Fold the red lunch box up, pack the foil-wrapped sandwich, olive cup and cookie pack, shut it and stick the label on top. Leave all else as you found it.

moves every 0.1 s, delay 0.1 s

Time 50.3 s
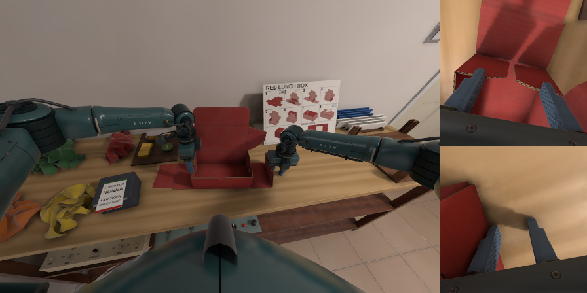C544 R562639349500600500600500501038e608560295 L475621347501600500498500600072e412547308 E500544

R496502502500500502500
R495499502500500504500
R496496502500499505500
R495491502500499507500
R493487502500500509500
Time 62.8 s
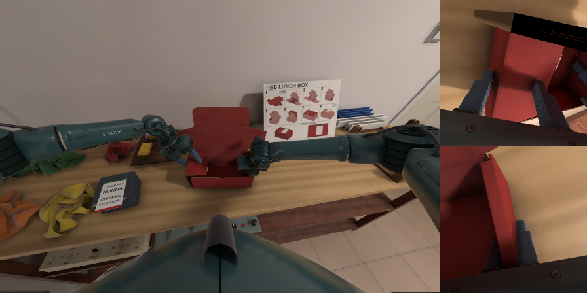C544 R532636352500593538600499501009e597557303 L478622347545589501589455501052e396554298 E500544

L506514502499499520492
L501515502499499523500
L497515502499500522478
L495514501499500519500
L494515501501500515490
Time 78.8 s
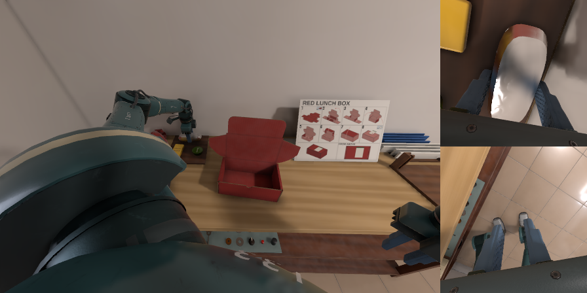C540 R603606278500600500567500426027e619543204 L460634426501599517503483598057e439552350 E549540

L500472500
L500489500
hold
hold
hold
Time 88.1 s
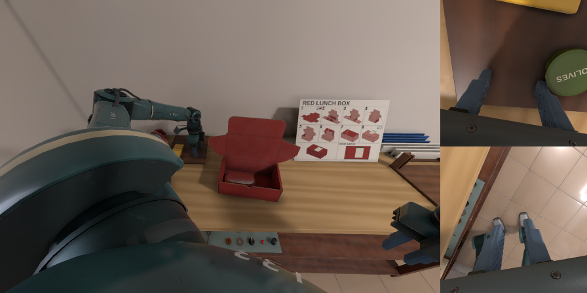C540 R603606278500600500567500426027e619543204 L473638398501600500517500599058e430549345 E549540

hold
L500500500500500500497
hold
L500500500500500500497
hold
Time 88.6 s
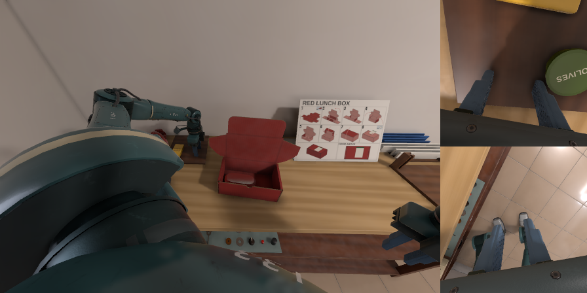C540 R603606278500600500567500426027e619543204 L473638398501600500517500599049e430549345 E549540

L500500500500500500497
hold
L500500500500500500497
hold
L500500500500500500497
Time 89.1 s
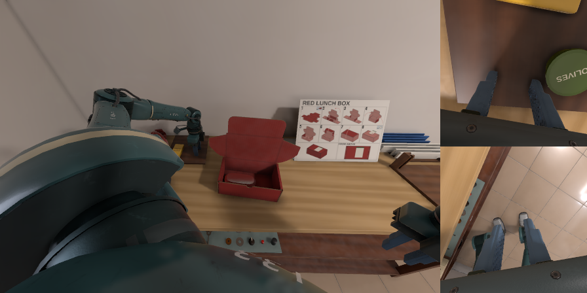C540 R603606278500600500567500426027e619543204 L473638398501600500517500599043e430549345 E549540

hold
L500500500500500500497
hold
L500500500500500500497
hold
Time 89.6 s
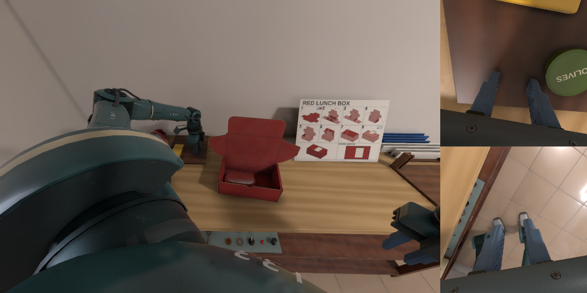C540 R603606278500600500567500426027e619543204 L473638398501600500517500599034e430549345 E549540

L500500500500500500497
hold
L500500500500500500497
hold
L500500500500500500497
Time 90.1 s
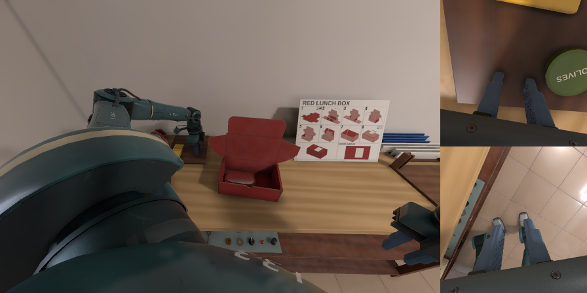C540 R603606278500600500567500426027e619543204 L473638398501600500517500599028e430549345 E549540

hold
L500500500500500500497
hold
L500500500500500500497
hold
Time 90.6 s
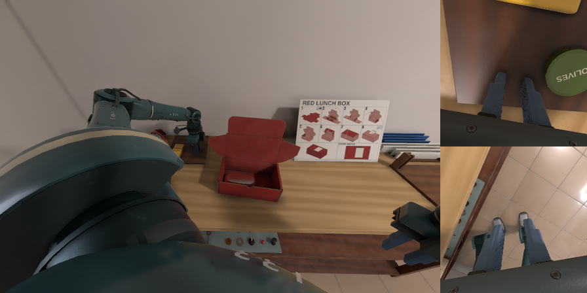C540 R603606278500600500567500426027e619543204 L473638398501600500517500599019e430549345 E549540

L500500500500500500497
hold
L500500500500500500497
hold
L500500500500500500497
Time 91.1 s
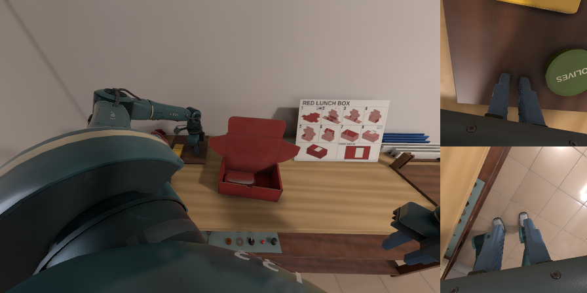C540 R603606278500600500567500426027e619543204 L473638398501600500517500599013e430549345 E549540

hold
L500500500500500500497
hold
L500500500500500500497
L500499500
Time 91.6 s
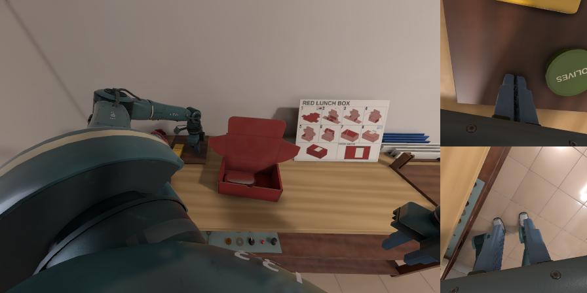C540 R603606278500600500567500426027e619543204 L473638398501600500517500599000e430549345 E549540

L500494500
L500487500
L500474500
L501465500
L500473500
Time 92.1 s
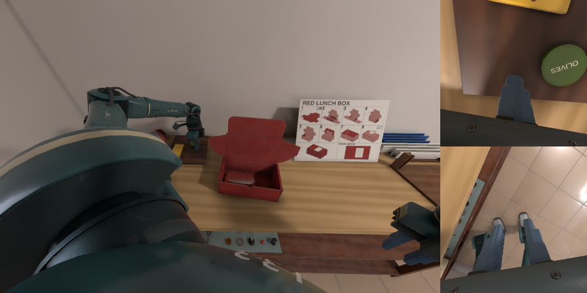C540 R603606278500600500567500426027e619543204 L473631398501600500517500599000e428548344 E549540

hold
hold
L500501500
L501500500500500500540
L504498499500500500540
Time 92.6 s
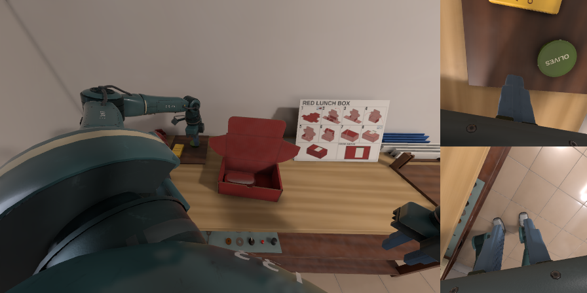C540 R603606278500600500567500426027e619543204 L473626398500600500517500599000e426548343 E549540

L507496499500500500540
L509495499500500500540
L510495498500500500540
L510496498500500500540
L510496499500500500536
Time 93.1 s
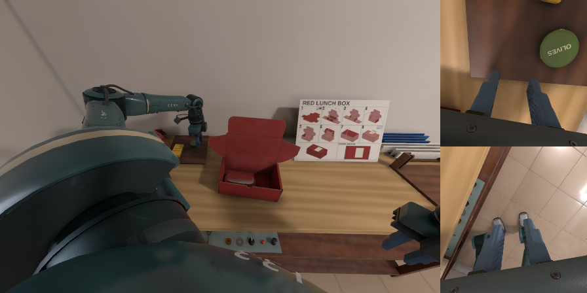C540 R603606278500600500567500426027e619543204 L476624397500600500516500599041e427547344 E549540

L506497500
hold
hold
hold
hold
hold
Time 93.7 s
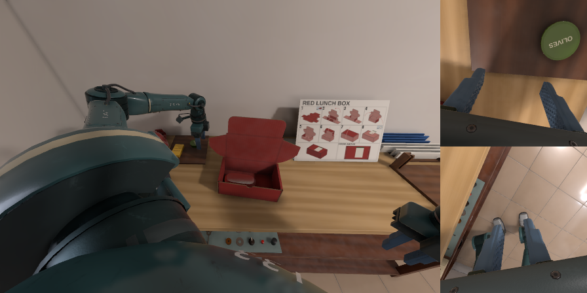C540 R603606278500600500567500426027e619543204 L479623397500600500517500599073e428547344 E549540

L490500521e509498506
L482500541e520498512
L482500542e522498512
L488500528
L494499514
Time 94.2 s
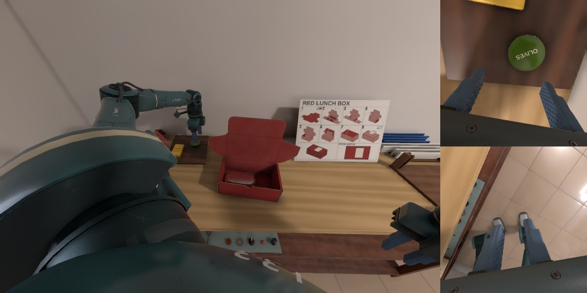C540 R603606278500600500567500426027e619543204 L473623410501600499516501599073e434547348 E549540

hold
hold
hold
L493511501501500500497
L488523502
L488531502500500501497
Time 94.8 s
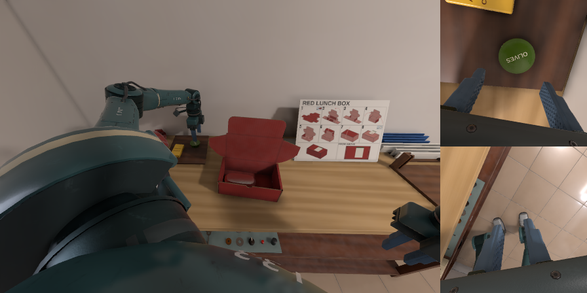C540 R603606278500600500567500426027e619543204 L471624413501600500517500599070e437547349 E549540

L493530502
L497524501
L499516500
L500508500
L500503500
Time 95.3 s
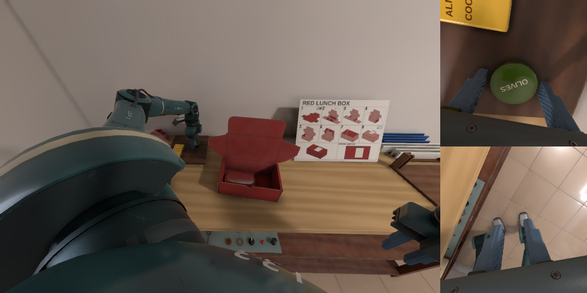C540 R603606278500600500567500426027e619543204 L468638413500600500517500599067e440552350 E549540

hold
L500500500500500500497
hold
hold
L500500500500500500497
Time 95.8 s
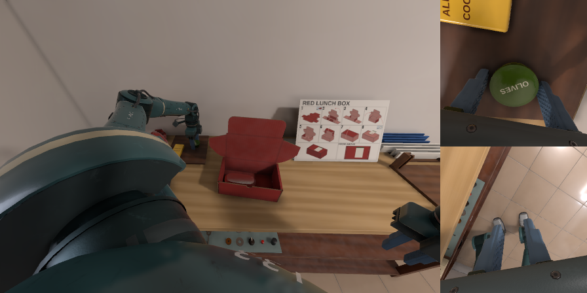C540 R603606278500600500567500426027e619543204 L468638413500600500517500599064e440552350 E549540

hold
L500500500500500500497
hold
L500500500500500500497
hold
L500500500500500500497
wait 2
L500499500
L500494500
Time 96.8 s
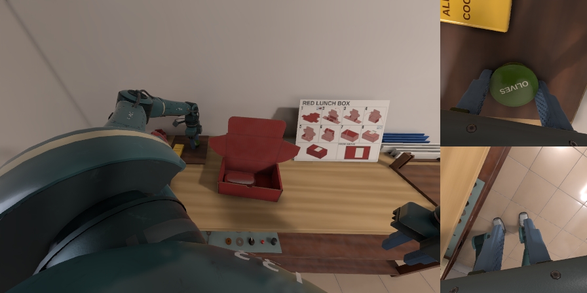C540 R603606278500600500567500426027e619543204 L468638413500600500517500599056e440552350 E549540

L500487500
L500473500
L501464500
L500473500
L500490499
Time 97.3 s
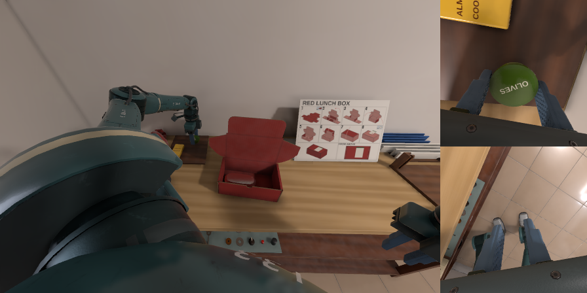C540 R603606278500600500567500426027e619543204 L468628414500600500517500599056e437549349 E549540

hold
hold
L504478486
L509458471
L518461456500500499500
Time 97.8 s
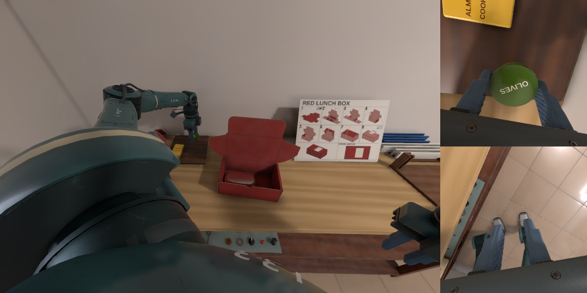C540 R603606278500600500567500426027e619543204 L468623411500600500517501599056e433547347 E549540

L525479446
L527493439
L524498436
L516500432
L512500432e480505481
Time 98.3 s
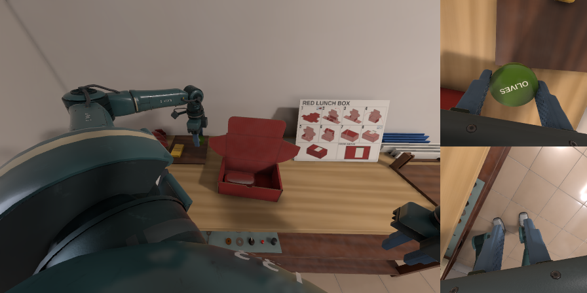C540 R603606278500600500567500426027e619543204 L479612384500600501517499599056e419547338 E549540

L518500436e490504490
L531501444
L547502459
L560502475e548492537
Re499499500 L566502485e561488540
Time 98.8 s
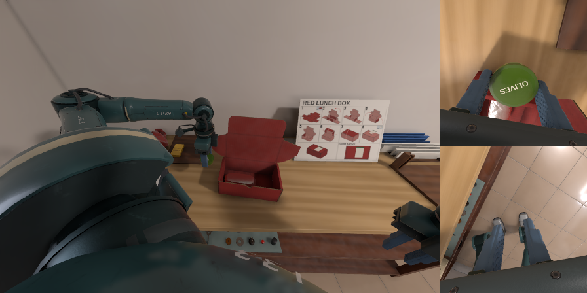C540 R603606278500600500567500426027e619543204 L492612355500600501517499599056e419547338 E549540

L567502488499500500500e567489534
L567501489e568491527
L568501490e570494520
L567501490e568496513
L565501490e567496506
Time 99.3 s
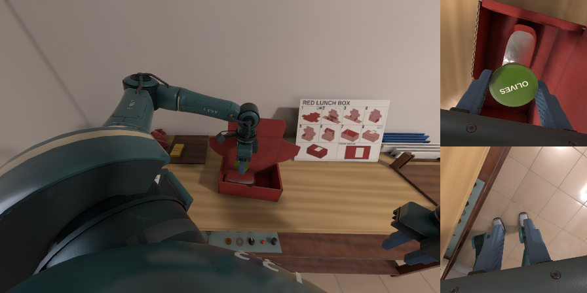C540 R603606278500600500567500426027e619543204 L526613348500600500517500599056e452542354 E549540

L551502491e553498501
L535500494e534501499
L516500497
L505500500
hold
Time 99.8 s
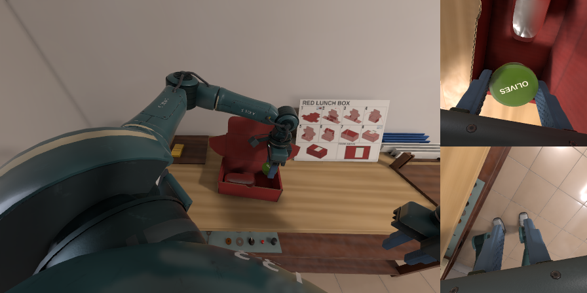C540 R603606278500600500567500426027e619543204 L549614344500600500517500599056e476542355 E549540

hold
hold
hold
L500514501
L501529502
L500537502
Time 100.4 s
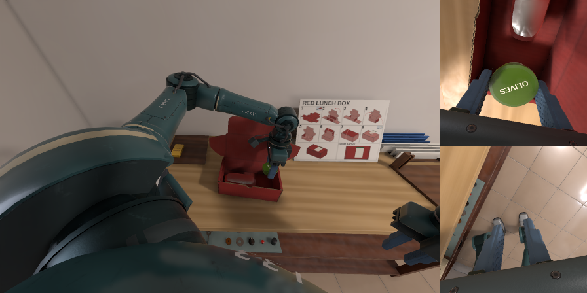C540 R603606278500600500567500426027e619543204 L549615344500600500517500599056e476543355 E549540

L501536502
L500536502
L500535502
L500527501
L500518501501500500512
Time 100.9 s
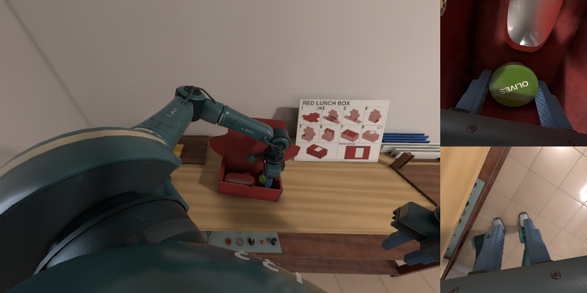C540 R603606278500600500567500426027e619543204 L549635345500600499517501599056e479551354 E549540

L500509500
L500503500
hold
L500498500
L500493500
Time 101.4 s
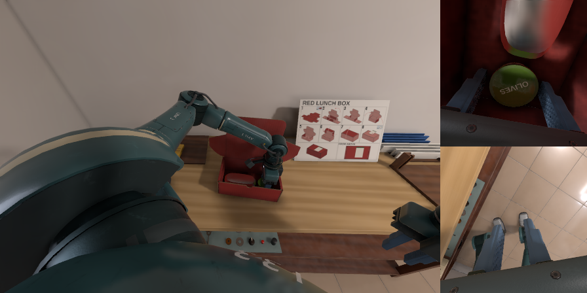C540 R603606278500600500567500426027e619543204 L549639345500600500517500599068e480554354 E549540

L500484500
L500470499e495483502
L500461498
L500471499
hold
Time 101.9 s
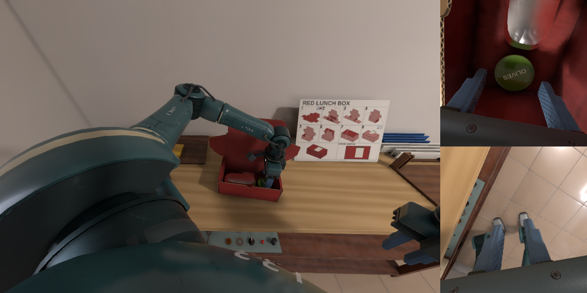C540 R603606278500600500567500426027e619543204 L549628345500600501517499599068e478548355 E549540

hold
hold
L492475497
L482452496
L464454501
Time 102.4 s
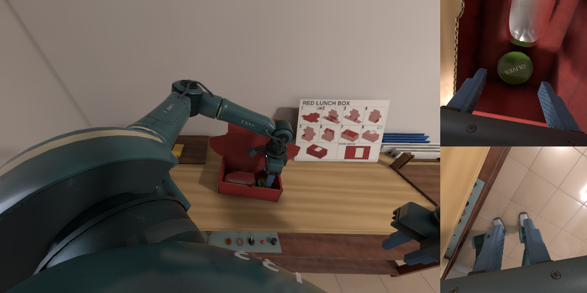C540 R603606278500600500567500426027e619543204 L548623344500600500517500599068e476546355 E549540

L446475506499500500500
L435491510
L433498511
L433501511
L434501512
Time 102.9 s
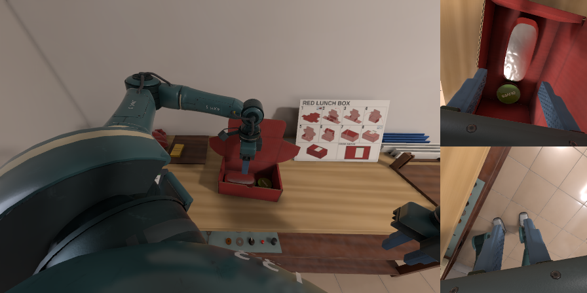C540 R603606278500600500567500426027e619543204 L522609348501600500517500599068e447543352 E549540

L434501512
L434501512
L434502515
L437502519500502500497e457512457
L444502524500514500500e468512464
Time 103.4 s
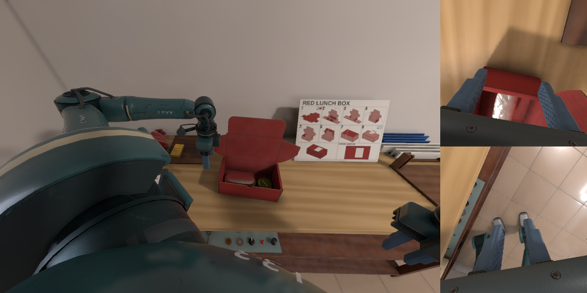C540 R603606278500600500567500426027e619543204 L488610355501600500517500599068e415548335 E549540

L453502528501527500500e481509475
L460502533501536501500
L465502535501539501500
L467502536501539500500
L467502537501539500500
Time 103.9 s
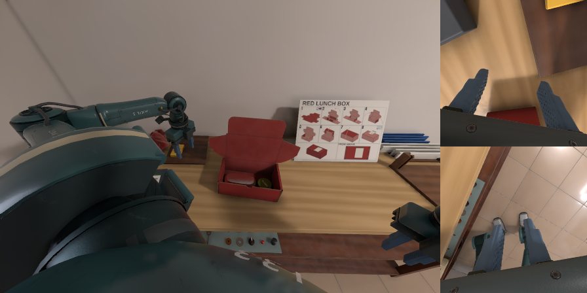C540 R603607278500600500567500426027e619544204 L463611370500600500559500581065e405551323 E549540

L467502538501539500500e503501504
L468506537501540501500e506501508
L473516534501540501500e509499512
L480526529501538501500e511497514
L489527520501530500500
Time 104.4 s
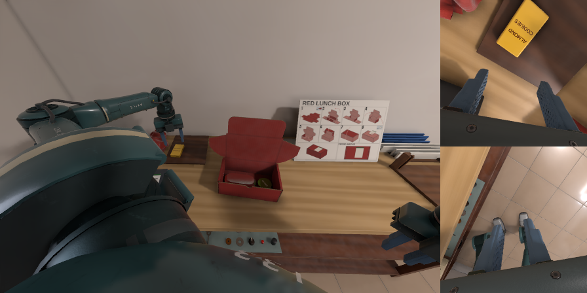C540 R603606278500600500567500426027e619543204 L447614389500600499597500524065e407550326 E549540

L496521511501520500500
L500511505501510500500
L500504501
hold
hold
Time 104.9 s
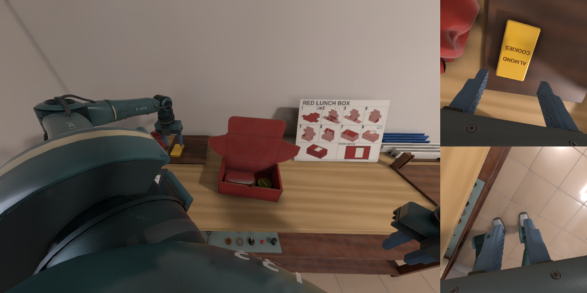C540 R603606278500600500567500426027e619543204 L444623395500600500600500492065e410549330 E549540

L501511509500501500497
L501522516500502500500
L501530516
L500530510
L500524504
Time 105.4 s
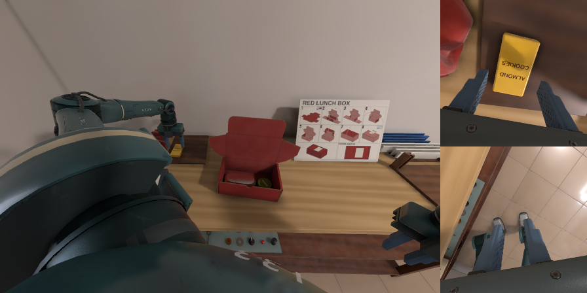C540 R603606278500600500567500426027e619543204 L445630399500600499600499491065e416549335 E549540

L500517501
L500509500
L500503500501500500497
hold
L499500500500500500497
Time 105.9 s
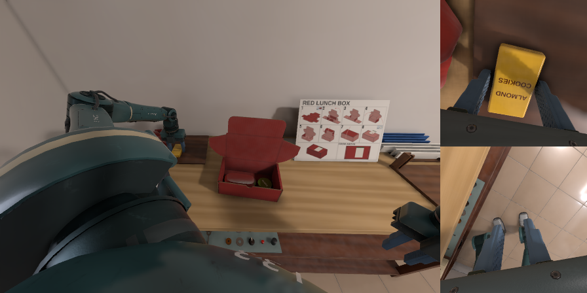C540 R603606278500600500567500426027e619543204 L445638401501600500600499491059e419548338 E549540

hold
L500500500500500501497
hold
L500499500500500500497
hold
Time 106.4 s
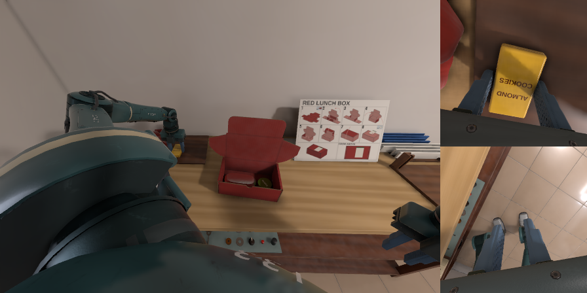C540 R603606278500600500567500426027e619543204 L445638401500600500600500491053e419548338 E549540

L500500500500500500497
hold
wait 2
L501499500
L501495500
L501487500
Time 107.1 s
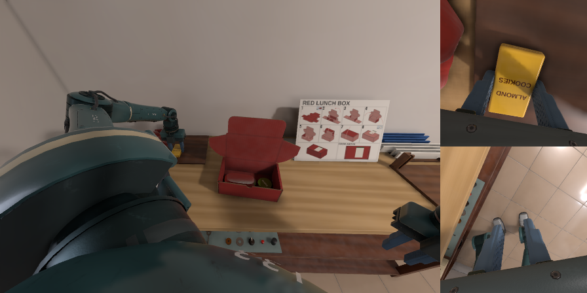C540 R603606278500600500567500426027e619543204 L445638401500600500600500490049e419548338 E549540

L500473500
L500464500
L500474500
L500490500
hold
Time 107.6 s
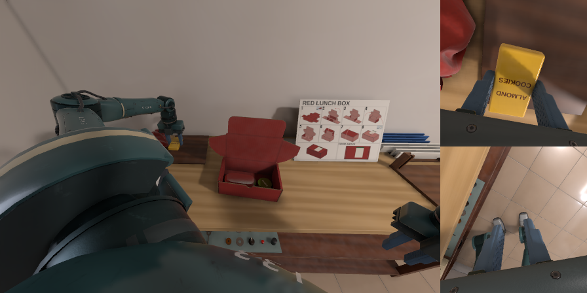C540 R603606278500600500567500426027e619543204 L445626401500600500600500491049e415548335 E549540

hold
L507478490499490499500
L516458481499478499500
L532461477500468500500e492504490
L547478476499462500500
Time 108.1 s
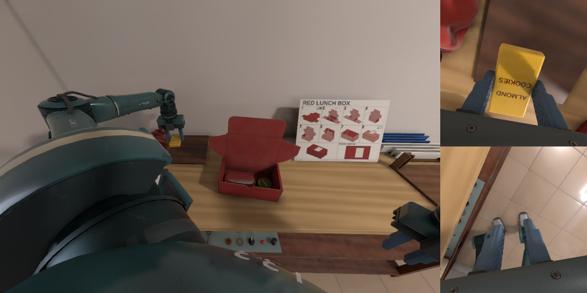C540 R603606278500600500567500426027e619543204 L449615396500600500599500511049e412548332 E549540

L556491474499460500500
L554498469499459500500
L543500459499459500500
L531500449499459499500
L520500442499460499500e489506487
